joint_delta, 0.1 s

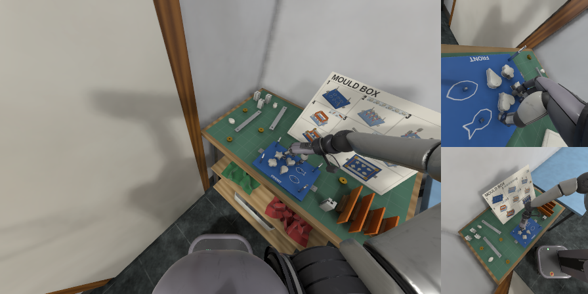R joints 146 56 -5 99 -6 -38 -96, 442 -303 809, 0 0 -100, 48 88 0, 28, tips 13 12 104, 13 67 105, 5 37 61, -8 34 55. Torso joints 687. Base. Head 0 54. Camera 123 -2 1350, 58 0 -81, 0 -100 0

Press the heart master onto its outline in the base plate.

R520501492505501494502501t500500500i500500500m500500501r500500500 B500500500
